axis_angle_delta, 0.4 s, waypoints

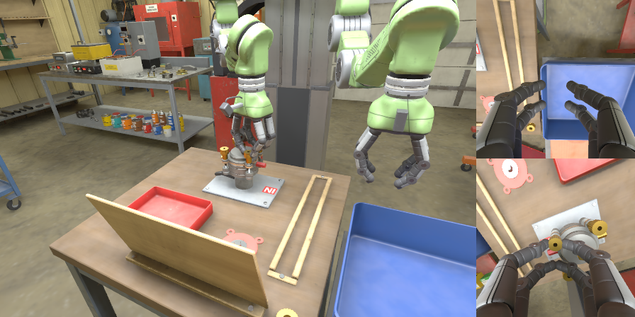R 428 45 957, 0 0 -100, -33 -94 0, 15, tips 19 -16 146, 18 16 146, -18 6 142, -18 -5 142. L 482 336 980, 0 0 -100, 0 100 0, 32, tips 18 24 146, 18 -24 146, -18 -24 146, -18 24 146. Base. Camera 975 296 1251, -78 -42 -47, -45 89 -5

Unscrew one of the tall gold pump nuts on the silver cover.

right position: 0.4 0.6 0.0; rotation: 0.00 0.00 -1.00 20.7; gripper: 1.6; thumb: 0.0 -0.1 0.0; index: 0.0 0.1 0.0; middle: 0.0 0.1 0.0; ring: 0.0 -0.1 0.0
left position: 0.0 0.1 0.1; index: 0.0 0.0 0.0; middle: 0.0 0.0 0.0; ring: 0.0 0.0 0.0
base: 0.0 0.0 0.0
